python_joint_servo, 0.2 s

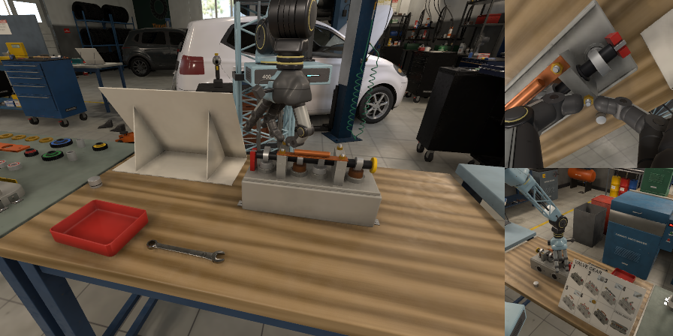R joints -12 38 -31 112 30 38 118, 658 -122 157, 0 0 -100, -91 -42 0, 13, tips 0 -19 158, 30 125 157, 0 17 160, -30 124 158. Torso joints 578. Base. Camera 1221 -312 394, -87 16 -47, 18 98 0
arm.servo_j([-0.217, 0.656, -0.535, 1.951, 0.528, 0.671, 2.059])
arm.gripper.move(0.013)
arm.move_thumb(0.000, -0.019, 0.158)
arm.move_index(0.030, 0.125, 0.157)
arm.move_middle(0.000, 0.017, 0.160)
arm.move_ring(-0.030, 0.124, 0.158)
torso.move(0.578)
base.move(0.000, 0.000, 0.000)

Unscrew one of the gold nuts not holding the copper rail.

arm.servo_j([-0.217, 0.656, -0.535, 1.951, 0.527, 0.670, 2.056])
arm.gripper.move(0.006)
arm.move_thumb(0.000, -0.016, 0.157)
arm.move_index(0.030, 0.123, 0.159)
arm.move_middle(0.000, 0.012, 0.158)
arm.move_ring(-0.030, 0.122, 0.159)
